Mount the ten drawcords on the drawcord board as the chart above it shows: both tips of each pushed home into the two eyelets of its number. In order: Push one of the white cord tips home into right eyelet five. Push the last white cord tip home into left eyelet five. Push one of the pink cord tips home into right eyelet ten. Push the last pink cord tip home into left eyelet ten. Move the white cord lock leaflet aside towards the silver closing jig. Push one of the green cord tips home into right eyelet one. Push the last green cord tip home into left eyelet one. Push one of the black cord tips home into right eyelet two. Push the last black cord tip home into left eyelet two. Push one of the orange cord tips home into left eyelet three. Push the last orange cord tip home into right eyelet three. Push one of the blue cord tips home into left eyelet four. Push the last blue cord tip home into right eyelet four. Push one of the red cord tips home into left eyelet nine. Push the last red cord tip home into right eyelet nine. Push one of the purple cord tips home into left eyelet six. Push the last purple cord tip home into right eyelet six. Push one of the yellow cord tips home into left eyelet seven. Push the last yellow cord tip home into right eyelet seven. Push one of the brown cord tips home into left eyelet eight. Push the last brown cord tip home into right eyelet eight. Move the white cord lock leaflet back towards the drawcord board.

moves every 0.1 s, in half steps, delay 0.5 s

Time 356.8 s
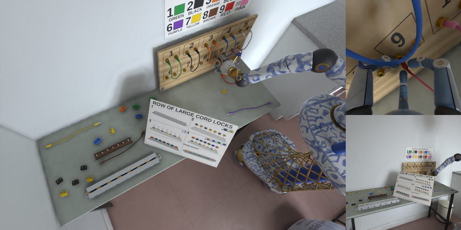C566 R579725440468539587551584481018t500484632i515509633m485508633e655642373

Rt500506494i489494490m510494491
Rt500511490i483490483m516490484
Rt500510492i486492488m514492488
R502502500t500511492
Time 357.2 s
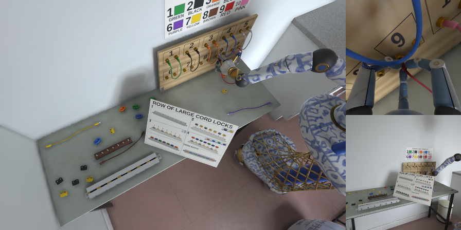C566 R579724440468539587551584481010t500488633i511506634m489507634e655642373

Rt500512491i485492488m515493488
Rt500514490i483491486m517492487
hold
hold
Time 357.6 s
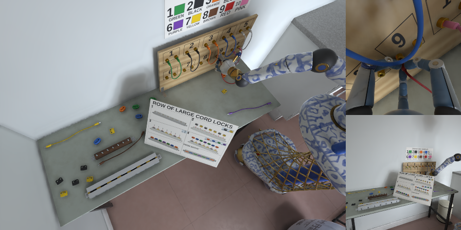C566 R579724440468539587550584481007t500487632i510505631m490504631e655642373

R502506502504498501500
R501506504507498503500
R499506510507496503500
R496506515505496503500
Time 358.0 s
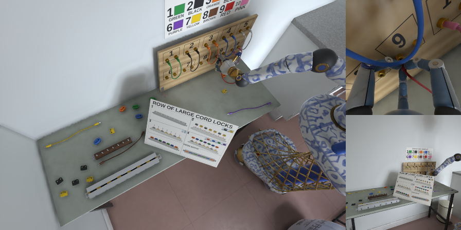C566 R579724440468538587550584481007t500487632i510505631m490504631e655642373

R495506519502498502500
R493506521
R493506521
R495506521i484490487
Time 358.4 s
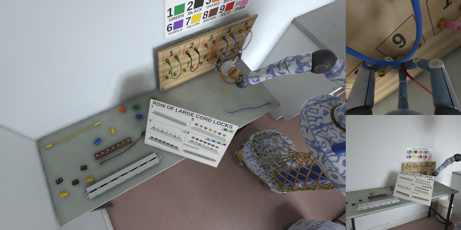C566 R579724440466534588549586485007t500488631i510505631m490504631e655643372

R496506517t500512492i483490486m517491487
hold
hold
hold
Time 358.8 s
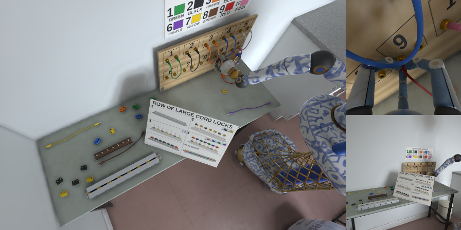C566 R578724442465533588548587487007t500488631i510506631m490505631e655645373

R496506515t500506496i490495494m509495494
Rt500500501i499500500m501500500
R497506510t500499500i501500500m499500500
R499506508t500498500i501501500m499500500
R502504502t500497500i501501500m499501500
R505502495t500497500i502501500m498502500
R506500489t500494501i505503501m494505501
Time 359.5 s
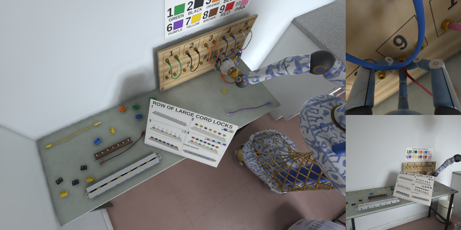C566 R578724442465533588548587487007t500488630i510506631m490505630e655645373

R508500485t500493502i505503501e502492500
R513500476t500496502m495503502e502488498
R518498471e503480493
R521488465494500499500i501501501m499501501
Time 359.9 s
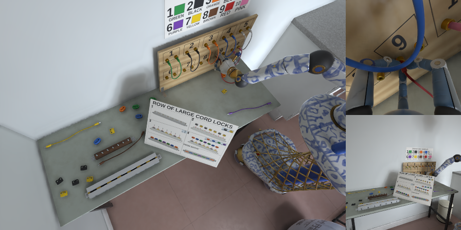C566 R579725442465533588548586487012t500485630i512507631m489506631e655645373

R525478462486500498500
R529472463474504500500
R532472469464510501500
R535480475454518505500
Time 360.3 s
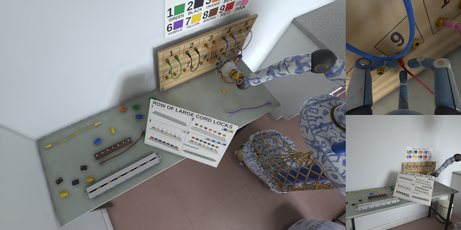C566 R581725437465533588548586487024t500479632i517510632m483510632e655642372

R538492480449526508500
R540502482447534508500
R540510484449540508500
R540516486450546505500
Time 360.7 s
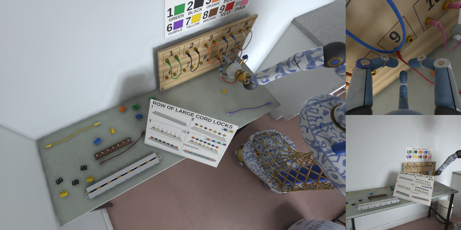C566 R587720430467547582548583471025t500479633i517510633m483510633e661628372

R543524490454550505500
R549542493456554504500e517526548
R554560496460558506500e513536549
R555570502468558505500e504544544
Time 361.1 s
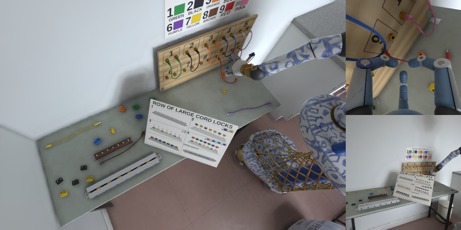C566 R595721425480572566532569435025t500479633i517510633m483510633e668621377

R549572503476554502500
R537556503484540500500
R525536502490524499500
R512514502496512501500
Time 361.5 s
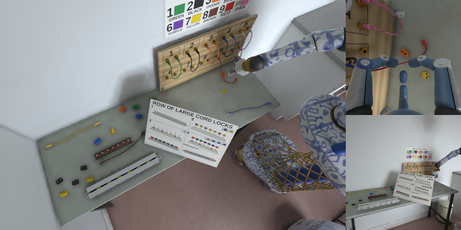C566 R606729423499589545499545411025t500479633i517510633m483510633e672625386

R504504499498504500500
hold
R500500500
R500502502502500500500
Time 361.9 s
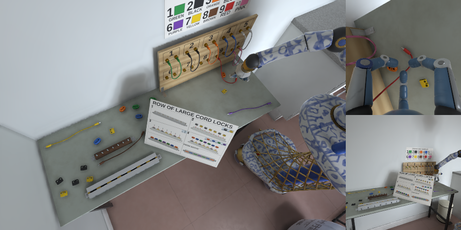C566 R614741423510594532472534410025t500479633i517510633m483510633e672632391

R503516504510500497500
R503532506519500493500
R503546510529500490500
R504552514533500489500
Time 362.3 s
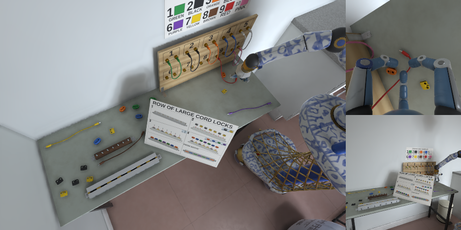C566 R615742423511594531470533411025t500479633i517510633m483510633e672632391

R504546512523498493500
R503532508
R503520506
R500514502
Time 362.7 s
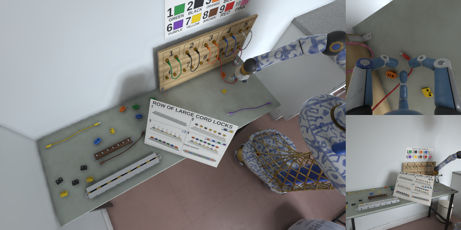C566 R616748425515589542472545415025t500479633i517510633m483510633e666637387

R500508500
hold
hold
R500502502t500505500i496498500m504498500
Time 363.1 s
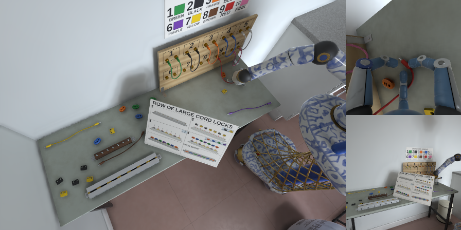C566 R616755427518584551474554420025t500479633i517510633m483510633e661644384

R500504502
R500506502t500505500i496498500m504498500
R500506502t500504500i496498500m504498500
R500506502t500504500i496498500m504498500
R500508502t500504500i495499500m504499500
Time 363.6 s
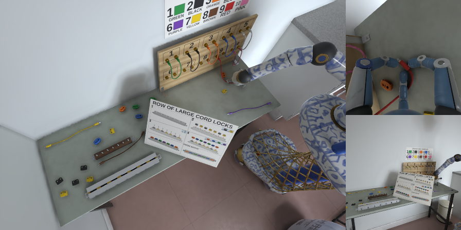C566 R616756427517584551474554420023t500480633i517510633m483510632e661644384

Rt500504500i495499500m504499500
R502506502t500500499i499501500m501501500
R500500502t500502498i496499497m504499497
R500490502i495498496
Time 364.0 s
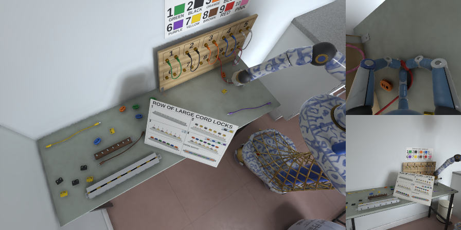C566 R616757427517584551474554420012t500486633i513506632m487506632e661645384

R497472505492500503500t500503498m505498496
R495460505483500507500i494498496m506498497
R493462507477502507500i493498495m507498496
R493470507479500507500t500502499i492497495
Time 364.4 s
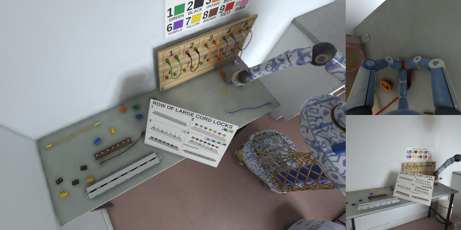C566 R616757427517584551474554420010t500487632i511505633m488505633e661645384

R495482505486500504500i491497494m508497494
Rt500502499
hold
Rt500501500m509498494
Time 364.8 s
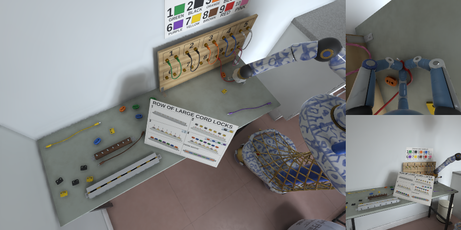C566 R615750428514589543472545415008t500490630i512505633m489505632e666640388

hold
R496490499500496500500
R490476499502488498500
R478450499503476493500
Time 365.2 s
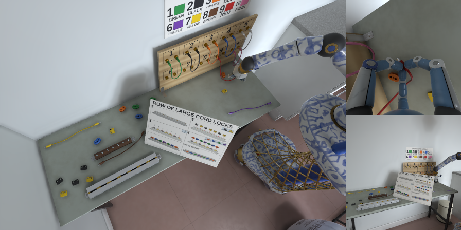C566 R614748428513592537471539413007t500490630i511505632m488505632e668639390

R464426501505464491500i491498494
R454408503510452488500
R452408503514444486500t500500501
R458428504520438483500i490498494e503468481
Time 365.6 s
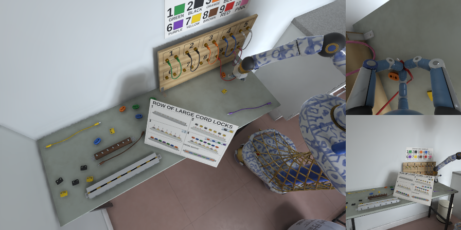C566 R613746428512592538475540412007t500491630i511505632m489505632e668637390

R467454511528434482500e501474482
R472478518534438481500m509498494e497484480
R475496526534444483500
R479506535526460486500
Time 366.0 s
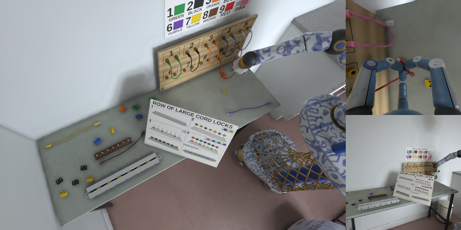C566 R604728429505588547508546412007t500491630i511505632m489505632e669630386

R480508543517476491500i490499493m509499494
R482506543510488497500
R485504537t500503499i491497494m509497495
R489502524
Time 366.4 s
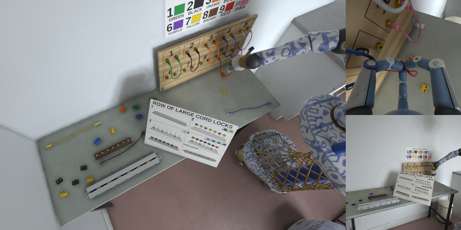C566 R597722433491576564550559437007t500491630i511505633m489505632e669626383

R494504511
R499502504i490496494m509496494
hold
hold
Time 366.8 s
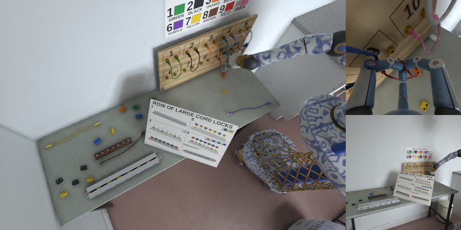C566 R593723442486572569560561448007t500491630i511505633m489505632e667631384

Rt500503499
hold
hold
hold
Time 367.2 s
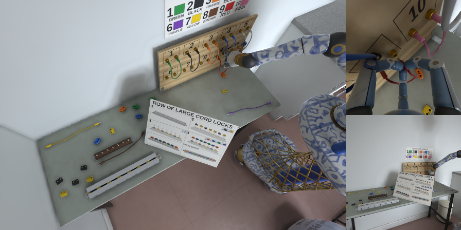C566 R592724443486571569559561448006t500491630i511505633m489505633e666632384

hold
R498498502500504502500
R496496503500506502500
R495498505502506500500
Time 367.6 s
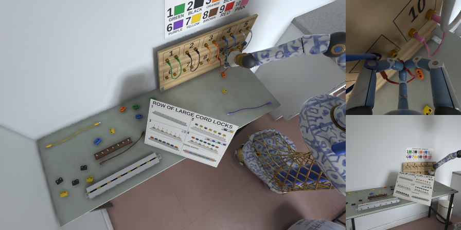C566 R592724443486571569559562448006t500491630i511505633m489505633e666632384

R495498507502504500500
R496498511
R496498511
R494500511
R494500511m510496494
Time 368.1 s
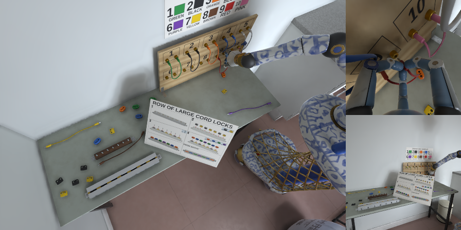C566 R592723444487571569557562447006t500491630i511505633m489505633e666633384

R496500511
R497500508
R497500507t500501500i490495493
hold
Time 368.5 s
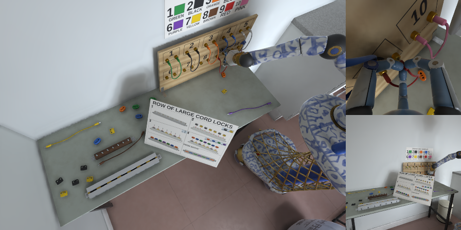C566 R591723445488571570557562446006t500492630i511505633m489505633e665635384

hold
R500500502
R502500500t500499501i493497495m508497495
Rt500493502i499500497m501501497
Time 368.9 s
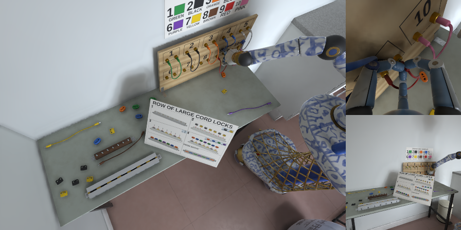C566 R590723447488571570557562446005t500493629i511505633m489505633e665636385

Rt500489503i505504499m496504499
R502502500507498503500t500488504i506505500m495505500
R502502498513494508500t500493502i506505500m494505501
R502502498524490515500t500496501i503503500m497502501
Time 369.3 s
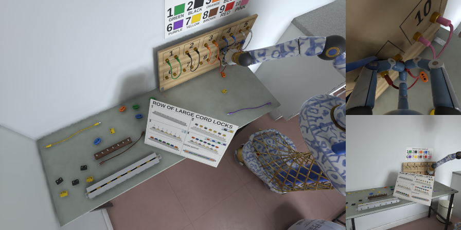C566 R590723447488571570557562446005t500493629i511505633m489505633e665636385

R504504497531488520500t500499500i501501500
R503506495535486521500e484500476
R503508495535486519500
R501506496529490516500
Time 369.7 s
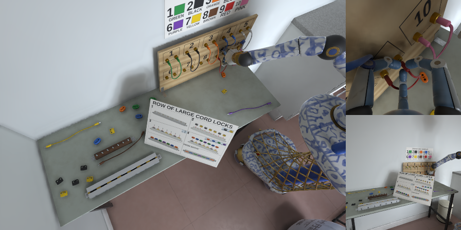C566 R590723447486568572556565449019t500482632i515508632m485508632e664635383

R499504496520492511500t500503500i498499500m503498500
R500502498511496506500t500505500i496497500m505497500
R502502500t500505500
Rt500504500i496497500m505497500
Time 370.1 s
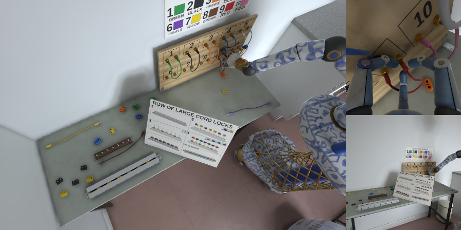C566 R591724446472548583550581470023t500481633i517510632m483510633e661634378

Rt500504500i496498500m505497500
Rt500504500i495498500m505497500
Rt500499500i500500499m505497500
Rt500503498i496497497m504498497
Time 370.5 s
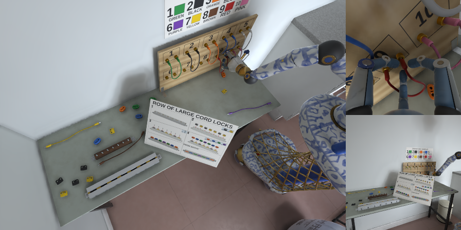C566 R591725446465536587545587482017t500484633i515509633m486508633e660637378

Rt500509494i488493491m512493490
Rt500512492i484491488m514492487
hold
Rt500513491i484491487m515492487
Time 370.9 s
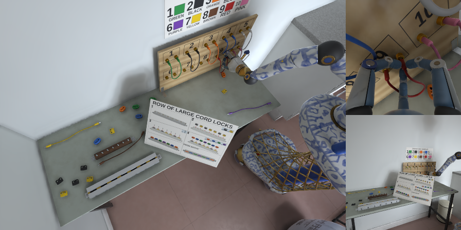C566 R591724446465536587545587483009t500487633i512507634m491505634e660637377

Rt500514490i483490486m516492486
Rt500516489i481489484m518491484
hold
hold
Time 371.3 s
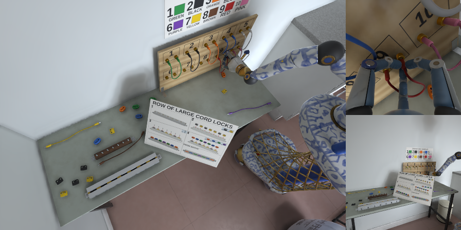C566 R590724446465535587545588483007t500487633i511506632m492503632e660637377

R503506504504498501500
R501508506509496505500
R499508510509496507500
R496508515507496505500
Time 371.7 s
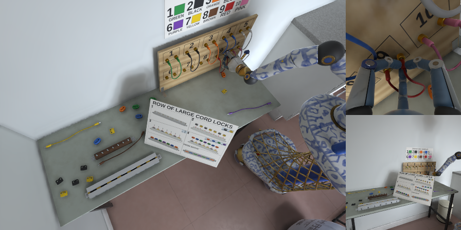C566 R590724446465535587545588483006t500487633i510506632m492503632e660637377

R495508519504498501500
R493506523
R493506523
R493506521
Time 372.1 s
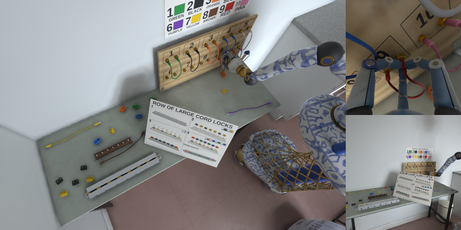C566 R590724446462530588543589488006t500487633i510506632m492503632e659639377

hold
hold
R496504517t500515490i482489485
R496504515t500508494i488492490m511495490
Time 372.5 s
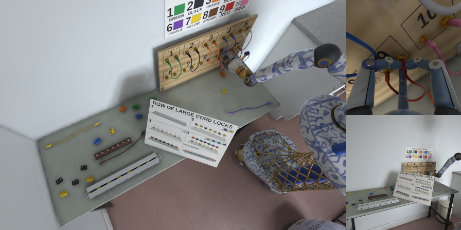C566 R590724448461527588542590491006t500488632i510507632m492503632e659641378

R497504510t500496500i501500498m497503498
R499506508t500488501i511505501m487509501
R502504502t500486502i513507502m485510502
R503500493t500488502i513507503m486509503
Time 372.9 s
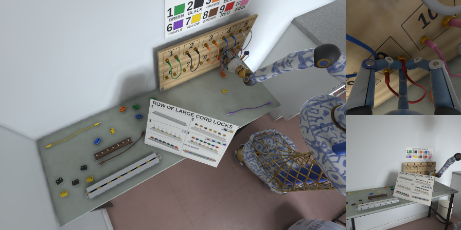C566 R590724448461527588542590491006t500488632i510507632m492503631e659641378

R508498483t500495500i506503501m494504501
R511500478t500499500i501501500
R516498471t500501500m500499500
R521496463t500501500
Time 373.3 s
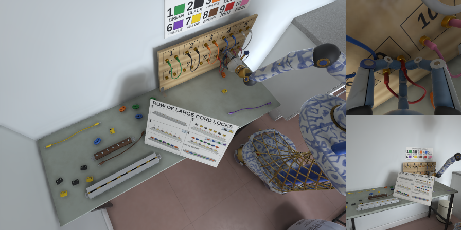C566 R590725449461527588542590491018t500481632i515508631m487508631e659641378

R526490456e505476491
R528484455
R527482464
R518484473
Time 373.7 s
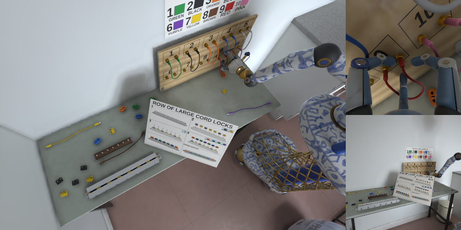C566 R591725445461528588542590491037t500473633i523513633m477514632e659638376

R510490486
R503498495
hold
hold
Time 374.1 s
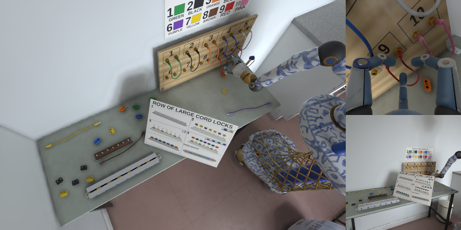C566 R597722436461528588542590491036t500474633i523513633m477513632e660632374

hold
B499505500
B498513500
B496522500
